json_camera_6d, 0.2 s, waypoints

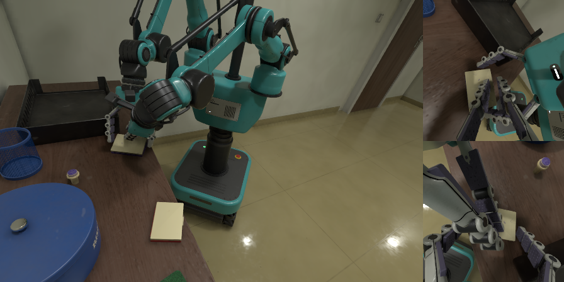R -245 4 655, -13 96 23, -99 -12 -6, 104. L -239 -27 637, -55 21 81, 10 -94 32, 17. Camera 435, 14 -80 -58
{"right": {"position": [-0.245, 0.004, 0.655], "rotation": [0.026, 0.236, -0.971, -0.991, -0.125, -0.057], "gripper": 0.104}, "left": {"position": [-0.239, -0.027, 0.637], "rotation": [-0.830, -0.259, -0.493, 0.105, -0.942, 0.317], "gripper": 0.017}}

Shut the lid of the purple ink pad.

{"right": {"position": [-0.244, 0.002, 0.653], "rotation": [0.027, 0.237, -0.971, -0.990, -0.126, -0.059], "gripper": 0.104}, "left": {"position": [-0.243, -0.015, 0.651], "rotation": [-0.831, -0.257, -0.493, 0.104, -0.943, 0.317], "gripper": 0.000}}
